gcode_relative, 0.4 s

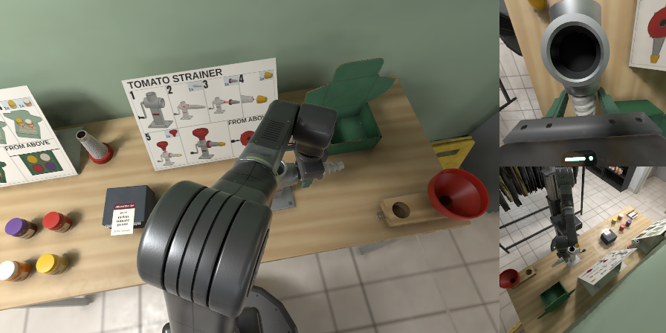R 467 -304 145, -1 -1 -100, 100 1 -1, 56. Base. Camera 184 -136 844, 42 -4 -90, -16 -99 -3

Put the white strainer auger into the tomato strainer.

G91 G1 X0.6 Y-18.2 Z-0.5
